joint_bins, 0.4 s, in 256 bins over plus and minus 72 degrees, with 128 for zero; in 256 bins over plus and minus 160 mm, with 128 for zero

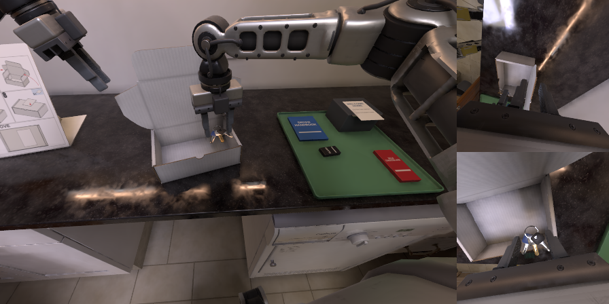R joints 103 26 -100 89 -78 86 -121, 474 -91 107, 0 0 -100, 5 -100 0, 50. L joints 116 28 -108 60 -52 87 -57, 558 153 231, 2 -32 -95, 100 4 0, 25. Torso joints 420. Base. Head -15 46. Camera 118 -22 394, 67 -18 -72, -26 -96 0

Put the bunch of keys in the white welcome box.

124 126 127 124 125 125 127 109 128 128 128 128 128 128 128 59 128 128 128 128 128 128
